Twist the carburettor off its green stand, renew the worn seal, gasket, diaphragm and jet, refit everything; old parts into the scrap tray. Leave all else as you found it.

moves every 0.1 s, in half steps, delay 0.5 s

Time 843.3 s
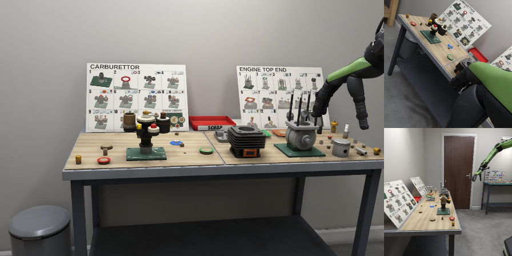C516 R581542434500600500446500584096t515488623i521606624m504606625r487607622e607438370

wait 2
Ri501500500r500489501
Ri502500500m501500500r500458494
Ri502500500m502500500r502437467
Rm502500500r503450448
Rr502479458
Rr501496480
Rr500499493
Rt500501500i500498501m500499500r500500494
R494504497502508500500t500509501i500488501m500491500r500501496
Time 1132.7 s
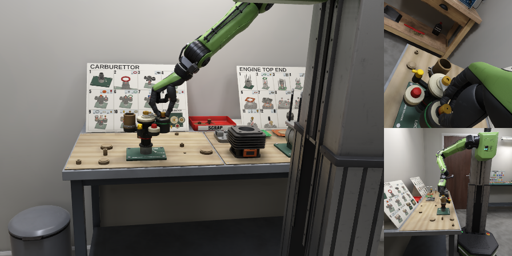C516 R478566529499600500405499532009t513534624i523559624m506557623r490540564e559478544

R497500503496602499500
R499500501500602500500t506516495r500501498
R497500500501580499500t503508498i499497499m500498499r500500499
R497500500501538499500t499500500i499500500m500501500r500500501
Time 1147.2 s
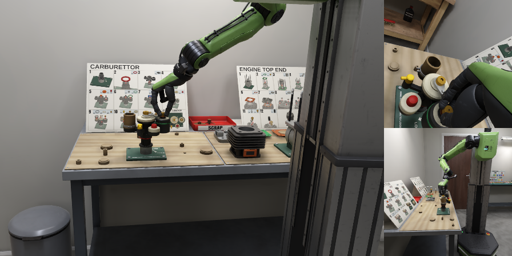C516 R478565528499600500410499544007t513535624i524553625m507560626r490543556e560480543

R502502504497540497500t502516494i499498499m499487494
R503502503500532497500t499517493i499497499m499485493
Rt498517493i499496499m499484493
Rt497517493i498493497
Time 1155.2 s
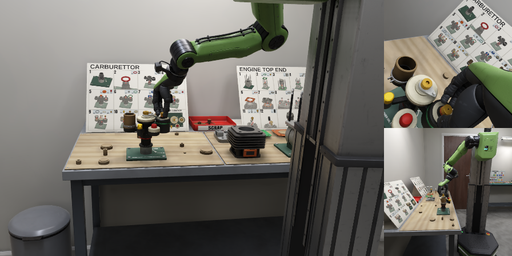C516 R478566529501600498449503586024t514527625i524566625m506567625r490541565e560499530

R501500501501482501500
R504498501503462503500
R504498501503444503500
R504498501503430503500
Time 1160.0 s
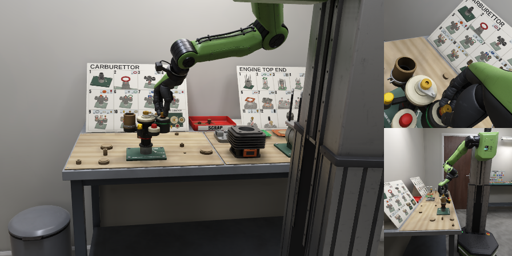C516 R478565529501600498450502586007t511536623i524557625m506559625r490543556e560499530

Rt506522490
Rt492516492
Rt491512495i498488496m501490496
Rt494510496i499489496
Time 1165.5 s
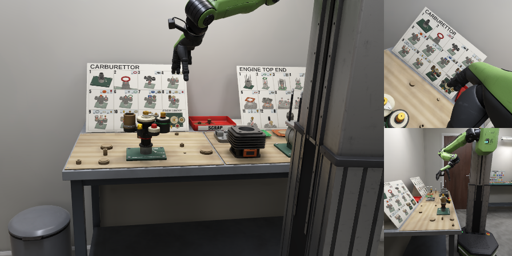C516 R492533531497600506469493595096t515488623i524604625m506606626r490540566e559464544

hold
hold
hold
hold
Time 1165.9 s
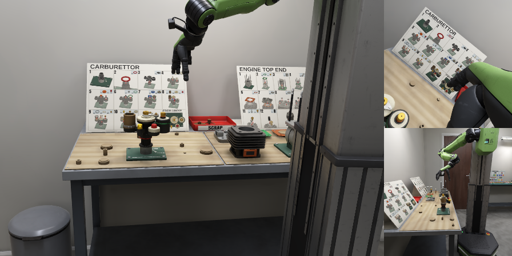C516 R492533531497600506469493595096t515488623i524604625m506606626r490540566e559464544

hold
hold
hold
hold
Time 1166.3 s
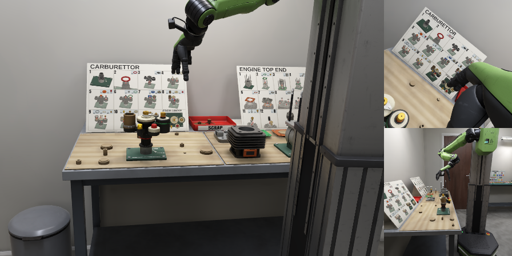C516 R492533531497600506469493595096t515488623i524604625m506606626r490540566e559464544

done
